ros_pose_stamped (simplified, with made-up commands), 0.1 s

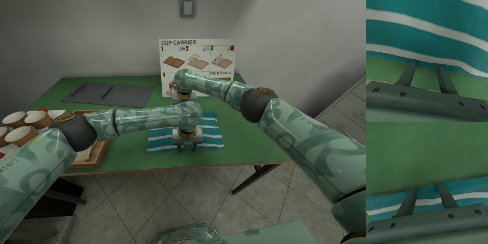R 655 -87 21, 11 0 -99, -9 -100 -1, 50. L 432 -65 16, -1 0 -100, -8 -100 0, 49. Base. Head -9 49. Camera 179 -11 484, 65 -10 -75, -15 -99 0
right_pose: {position: {x: 0.6552, y: -0.0875, z: 0.0214}, orientation: {x: -0.998, y: 0.044, z: -0.053, w: 0.002}}
right_gripper: {position: 0.0496}
left_pose: {position: {x: 0.4320, y: -0.0652, z: 0.0158}, orientation: {x: 0.999, y: -0.041, z: -0.003, w: 0.001}}
left_gripper: {position: 0.0487}
base: {forward: 0.0000, left: 0.0000, turn_left: 0.000}
head: {pan: -0.150, tilt: 0.849}

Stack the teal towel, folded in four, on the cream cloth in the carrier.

right_pose: {position: {x: 0.6555, y: -0.0898, z: 0.0162}, orientation: {x: -0.998, y: 0.044, z: -0.052, w: -0.002}}
right_gripper: {position: 0.0492}
left_pose: {position: {x: 0.4333, y: -0.0644, z: 0.0148}, orientation: {x: 0.999, y: -0.041, z: -0.003, w: 0.001}}
base: {forward: 0.0000, left: 0.0001, turn_left: 0.000}
